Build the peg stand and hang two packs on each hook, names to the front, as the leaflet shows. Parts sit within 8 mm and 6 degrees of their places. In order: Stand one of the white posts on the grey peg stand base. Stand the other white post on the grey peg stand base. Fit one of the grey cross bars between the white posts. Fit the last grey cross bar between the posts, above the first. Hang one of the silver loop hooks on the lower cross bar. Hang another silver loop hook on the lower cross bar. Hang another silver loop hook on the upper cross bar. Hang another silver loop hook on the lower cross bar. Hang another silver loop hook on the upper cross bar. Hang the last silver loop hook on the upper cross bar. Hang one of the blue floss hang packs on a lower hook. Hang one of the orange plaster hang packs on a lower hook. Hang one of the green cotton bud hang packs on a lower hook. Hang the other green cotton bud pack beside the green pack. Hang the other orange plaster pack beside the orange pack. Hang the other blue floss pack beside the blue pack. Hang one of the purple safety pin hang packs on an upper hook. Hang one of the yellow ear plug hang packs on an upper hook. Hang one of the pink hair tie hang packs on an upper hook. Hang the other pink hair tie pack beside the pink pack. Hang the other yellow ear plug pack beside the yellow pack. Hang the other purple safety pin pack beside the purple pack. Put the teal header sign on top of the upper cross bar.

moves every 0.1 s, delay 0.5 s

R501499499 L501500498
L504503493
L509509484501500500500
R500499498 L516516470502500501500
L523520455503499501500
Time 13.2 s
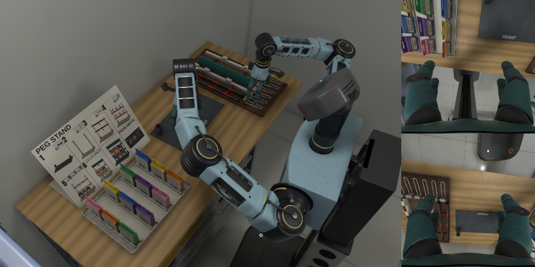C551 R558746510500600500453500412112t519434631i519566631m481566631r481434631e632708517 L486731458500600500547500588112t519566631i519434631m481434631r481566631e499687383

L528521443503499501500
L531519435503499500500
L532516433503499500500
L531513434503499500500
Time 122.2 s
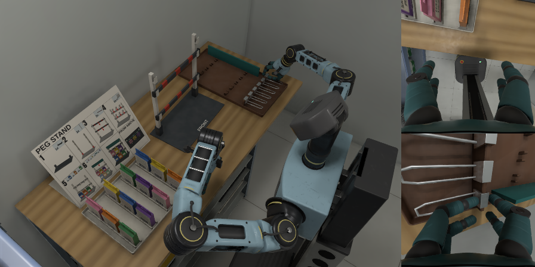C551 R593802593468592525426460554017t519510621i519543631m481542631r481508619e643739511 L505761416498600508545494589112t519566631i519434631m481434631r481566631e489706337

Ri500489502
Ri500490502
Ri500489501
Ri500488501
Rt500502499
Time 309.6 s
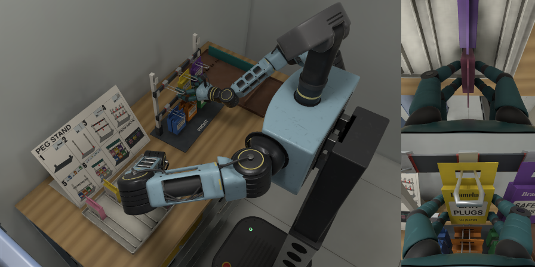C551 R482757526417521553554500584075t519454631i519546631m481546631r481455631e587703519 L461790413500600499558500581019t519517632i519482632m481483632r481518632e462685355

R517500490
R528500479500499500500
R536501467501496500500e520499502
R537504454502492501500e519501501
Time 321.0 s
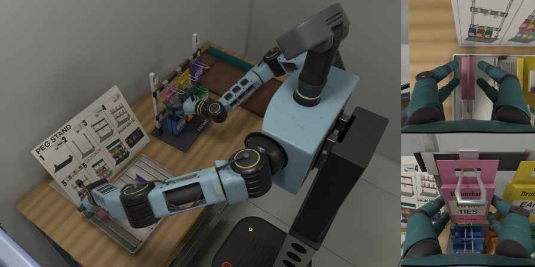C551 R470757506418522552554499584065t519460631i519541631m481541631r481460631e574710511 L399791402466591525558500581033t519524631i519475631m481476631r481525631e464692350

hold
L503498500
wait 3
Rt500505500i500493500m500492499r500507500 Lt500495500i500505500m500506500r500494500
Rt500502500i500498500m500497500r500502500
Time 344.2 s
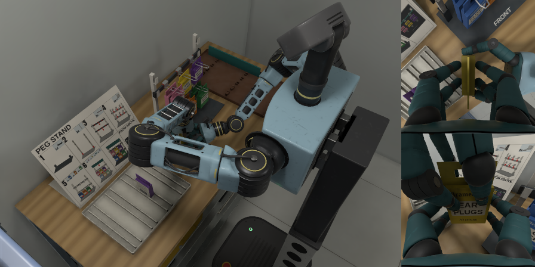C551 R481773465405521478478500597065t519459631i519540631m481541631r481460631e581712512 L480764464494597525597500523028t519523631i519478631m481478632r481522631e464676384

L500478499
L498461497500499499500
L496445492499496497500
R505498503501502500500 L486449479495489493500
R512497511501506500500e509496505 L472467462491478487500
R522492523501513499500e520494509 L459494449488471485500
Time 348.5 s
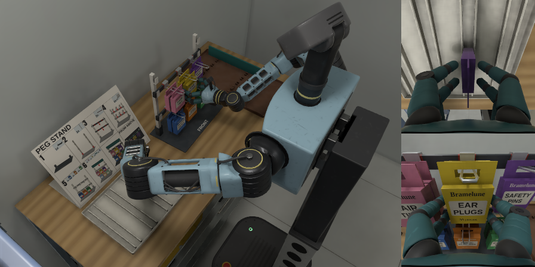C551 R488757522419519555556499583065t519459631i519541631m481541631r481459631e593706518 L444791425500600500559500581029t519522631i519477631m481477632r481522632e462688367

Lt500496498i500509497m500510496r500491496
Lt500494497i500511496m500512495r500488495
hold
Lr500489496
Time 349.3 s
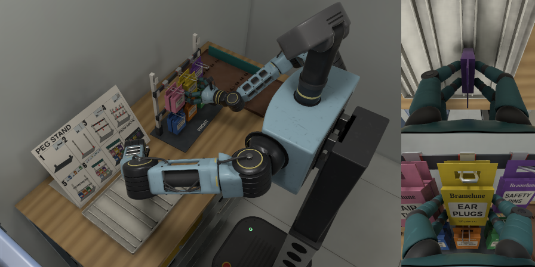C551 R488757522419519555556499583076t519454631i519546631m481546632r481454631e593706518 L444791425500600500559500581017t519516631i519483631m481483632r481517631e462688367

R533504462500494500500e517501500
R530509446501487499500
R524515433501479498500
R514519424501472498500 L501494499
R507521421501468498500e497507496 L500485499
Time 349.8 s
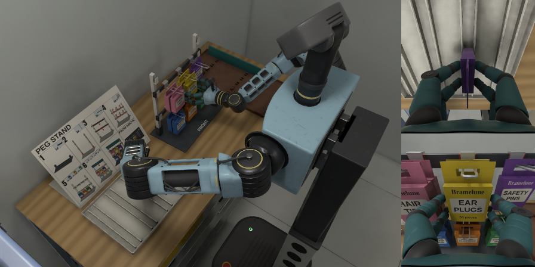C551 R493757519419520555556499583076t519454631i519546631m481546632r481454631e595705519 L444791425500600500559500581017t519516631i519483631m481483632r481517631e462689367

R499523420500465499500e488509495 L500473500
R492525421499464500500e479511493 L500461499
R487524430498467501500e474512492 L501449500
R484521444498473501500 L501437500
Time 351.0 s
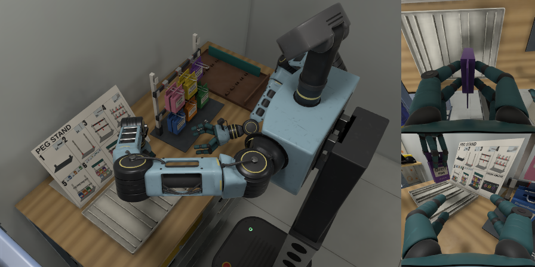C551 R495772464403520486486500599076t519454631i519546631m481546631r481454631e589713514 L446761428500600501564500577017t519516631i519483631m481483632r481517631e461674359

L549514545501529499500
L540511536501523500500
L527507525501515500500
L515503513
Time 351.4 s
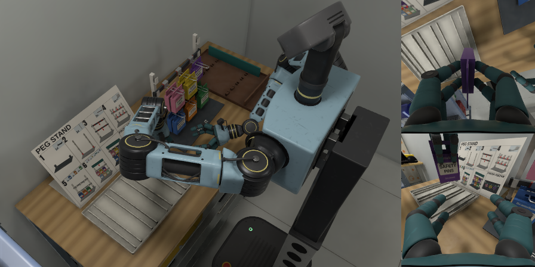C551 R495773464403520485485500599076t519454631i519546631m481546631r481454631e589712514 L462757444500600499587501550017t519516631i519483631m481483632r481517631e461671372

L506501504501504500500
hold
hold
hold
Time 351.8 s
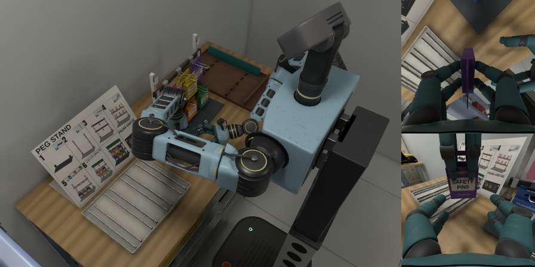C551 R495773464403521485485500599076t519454631i519546631m481546631r481454631e589712514 L478762459500600499598500520017t519516631i519483631m481483632r481517631e466675389

hold
hold
hold
L499499499
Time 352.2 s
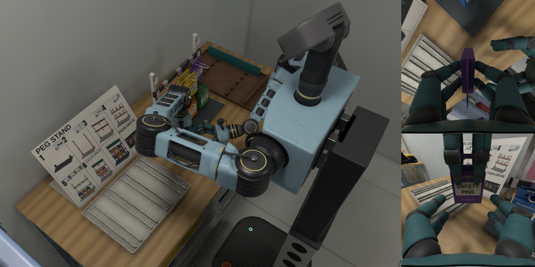C551 R495773464403521485485500599076t519454631i519546631m481546631r481454631e589712514 L480762461500600499599500515017t519516631i519483631m481483632r481517631e468677392

hold
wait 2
R490498497500500499500t500498500i500502500m500502499r500498500 L501500498
R479497496500499498500
R471496495
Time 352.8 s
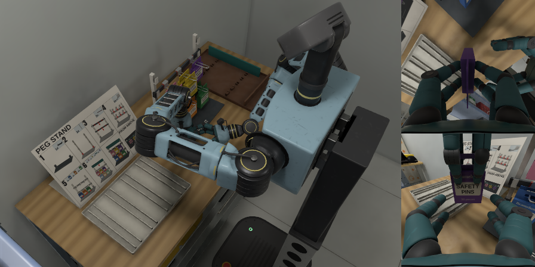C551 R495773464403521485485500599076t519454631i519546631m481546631r481454631e589712514 L480762461500600500599500515017t519516631i519483631m481483632r481517631e468677392

R470497494m500501500
R473498494500500499500
R477499495
R485499497
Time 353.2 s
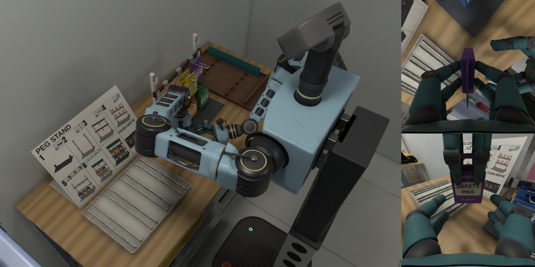C551 R492772463403521485485500599078t519452631i519547631m481547631r481453631e587713513 L480762461500600500599500515017t519516631i519483631m481483632r481517631e468677392

R492499498
hold
hold
hold
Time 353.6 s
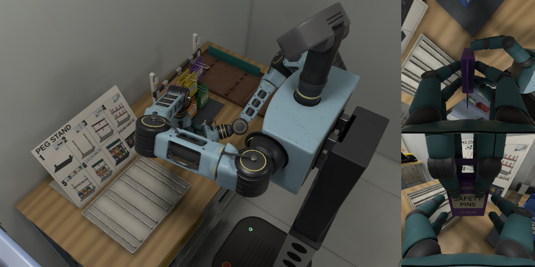C551 R483772462404522485484500599079t519452631i519548631m481548631r481452631e581714511 L480762461500600500599500515017t519516631i519483631m481483632r481517631e468677392

Rt500505500i500494500m500494500r500505500
hold
Rt500505500i500494500r500505500
Rt500505500i500494500m500495500r500505500
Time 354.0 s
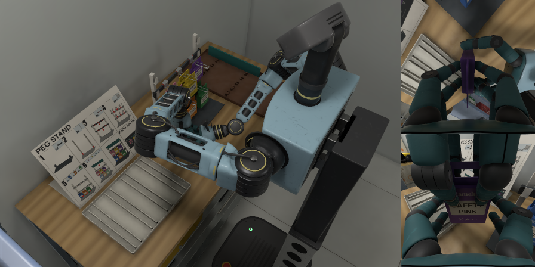C551 R480772461404523485484500599079t519452631i519548631m481548631r481452631e580714510 L480762461500600500599500515017t519516631i519483631m481483632r481517631e468677392

Rt500505500i500494500m500495500r500505500
Rt499500500i500499500m500495500r500505500 Lt500495499i500510496
Rt500502500i500497500m500497500r500503500
Rt500506500i500491500m500492500r500508500
Rt500508500i500488500m500489500r500511500
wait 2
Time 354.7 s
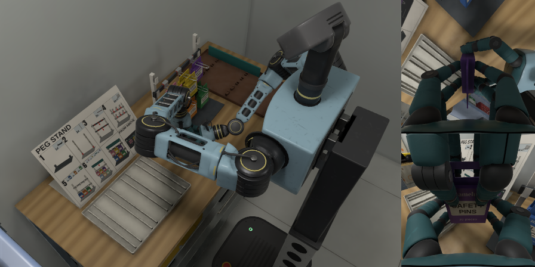C551 R480772461404523485484500599067t519458631i519541631m481542631r481458631e580714510 L480762461500600500599500515017t519516631i519483631m481483632r481517631e468677392

Lt500497499i500505498m500505498r500495498
Lt500501500i500501500m500499500r500499500
Lt500502500i500498500m500498500r500502500
Lt500504500i500496500m500496500r500504500
Lt500507500i500493500m500492500r500508500
Lm500494500
Li500496500r500504500
Lt500501500
hold
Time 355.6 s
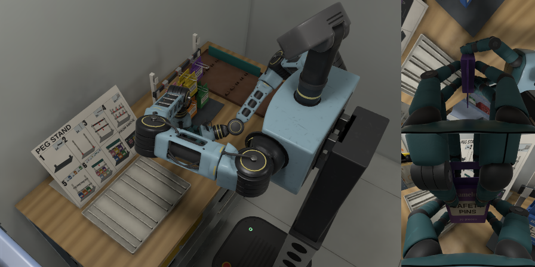C551 R480772461404523485484500599065t518459631i519540631m481540631r481459631e580714510 L480762461500600500599500515020t519518631i519482631m481482632r481518632e468677392

hold
L501493499
L501482499
L500466499m500500499
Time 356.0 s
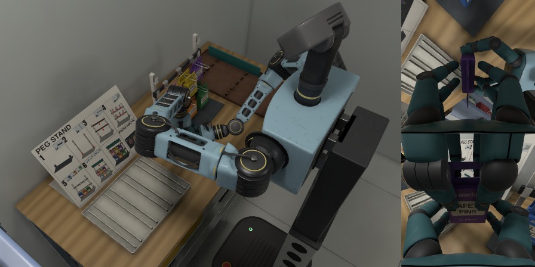C551 R480772461404523485484500599065t518459631i519540631m481540631r481459631e580714510 L480762461500600500599500515033t519525631i519475631m481475632r481525632e468677392

L500452498
R506499504500502500500e502497503 L494444491
R516498514500505501500e511496506 L485446477
R528496529500510502500e524493511 L474456462
R538492545500515501500e536489515 L466469450
R544489556500519500500e543485517 L462481444
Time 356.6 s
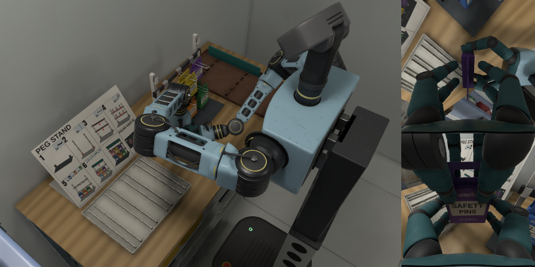C551 R480772461404523485484500599065t518459631i519540631m481540631r481459631e580714510 L480756461500600500599500515033t519525631i519475631m481475631r481525632e467672390

R546486563499522500500e545481516 L461489443
R545485567499523500500 L465494448
R542484569500524501500 L472495458
R538483571501524501500 L481497471
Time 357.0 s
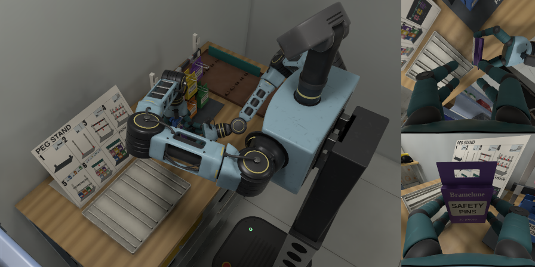C551 R486771468403522491491501600065t518459631i519540631m481540631r481459631e586712514 L474739454500600500599500515033t519525631i519475631m481475631r481525632e463664377

R533481573501524501500 L490498484
R527479575501523501500e525477506
R520478576501522501500
R513479569501519501500
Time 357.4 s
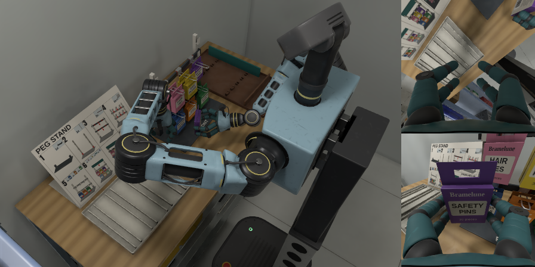C551 R501767489404523514515501599065t518459631i519540631m481540631r481459631e602705519 L462735436500600501599500515033t519525631i519475631m481475631r481525632e461663359

R506481557501515501500
R502486539501510501500
R500491521
hold
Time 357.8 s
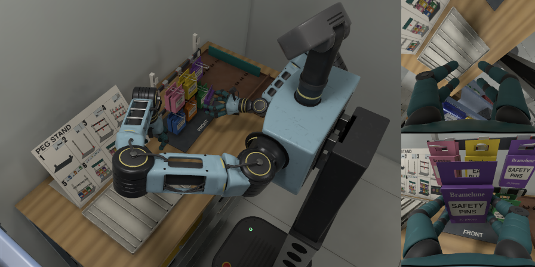C551 R510762510409522536537501593065t518459631i519540631m481540631r481459631e610700520 L458735431500600500599500515033t519525631i519475631m481475631r481525632e461663356

R501498502
hold
hold
R496499504501501500500
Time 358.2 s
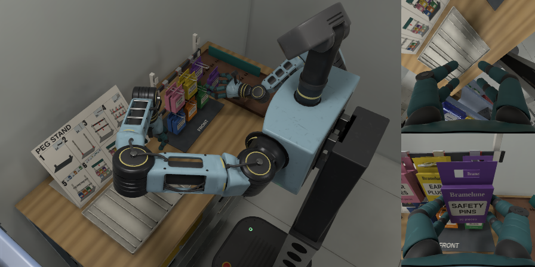C551 R513756531417521552553501585065t518459631i519540631m481540631r481459631e614694521 L458735431500600500599500515033t519525631i519475631m481475631r481525632e462663356

R491499508501502499500
R486499511
R485500511
R484502512
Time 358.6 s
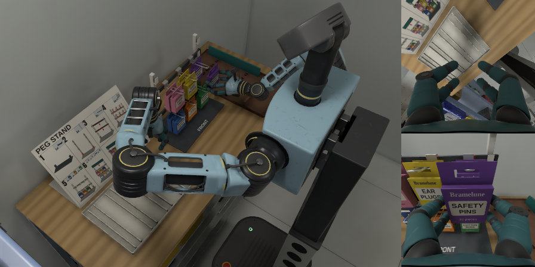C551 R513755533418521553555500584065t518459631i519540631m481540631r481459631e614694521 L458735431500600500599500515033t519525631i519475631m481475631r481525632e461663356

R484503513
R482503514
R482502515
R486501510e485502501
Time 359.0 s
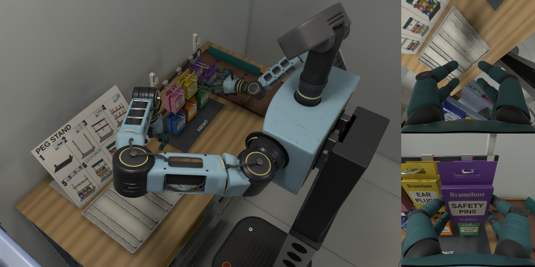C551 R509755537419521555556499583065t518459631i519540631m481540631r481459631e611695522 L458735431500600500599500515033t519525631i519475631m481475631r481525632e462663356

hold
hold
hold
R501499499
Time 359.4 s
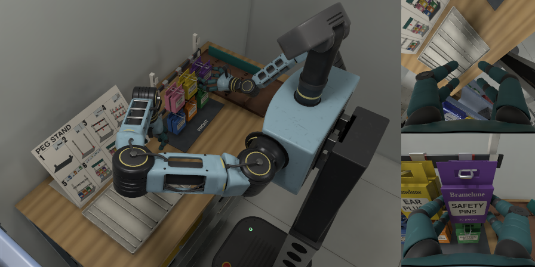C551 R503756541419521555556499583065t518459631i519540631m481540631r481459631e607697522 L458735431500600500599500515033t519525631i519475631m481475631r481525632e462663356

hold
Rt500503500i499495500m499495500r499505500
Rt500499500i500499500m500499500r500499500
Rt500498500i500502500m500502500r500498500
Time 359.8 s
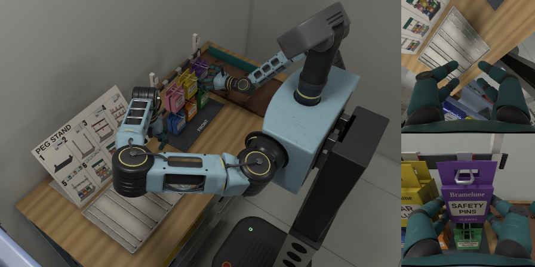C551 R501756543419521555556499583065t518459631i519540631m481540631r481459631e605697522 L458735431500600500599500515033t519525631i519475631m481475631r481525632e461663356

Rt500496500i500504500m500504500r500496500
Ri500504500m500504500
Rr500497500
Ri500503500m500502500r500499500
Rm500502500r500499500
hold
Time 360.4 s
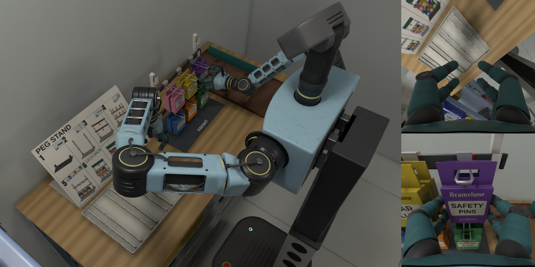C551 R501756543419521555556499583069t518456631i519542631m481542631r481457631e605697522 L458735431500600500599500515033t519525631i519475631m481475631r481525632e461663356

hold
R506499496
R515499490
R525503484
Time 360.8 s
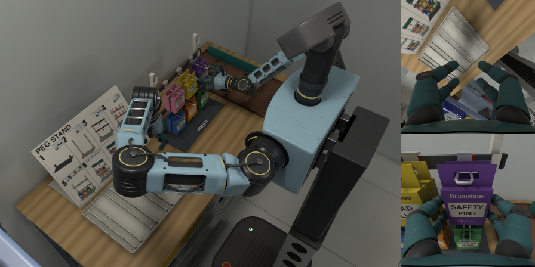C551 R501756543419521555556499583075t518454631i519546631m481545631r481454631e605697522 L458735431500600500599500515033t519525631i519475631m481475631r481525632e461663356

R531509481
R528521482
R520534488500499501500
R511545493
R506551496500498500500e479526492
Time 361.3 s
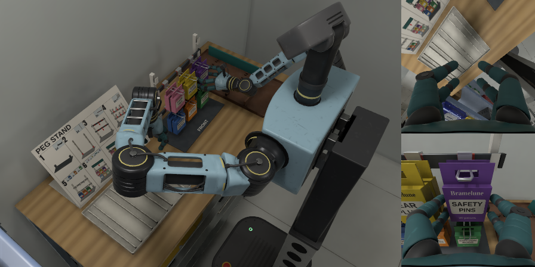C551 R505756541419521555556499583075t518454631i519546631m481546631r481454631e608696522 L458735431500600500599500515033t519525631i519475631m481475631r481525632e461663356

R504553497500498500500e476527490
R505553497500498500500
R505549497
R505542497500499499500
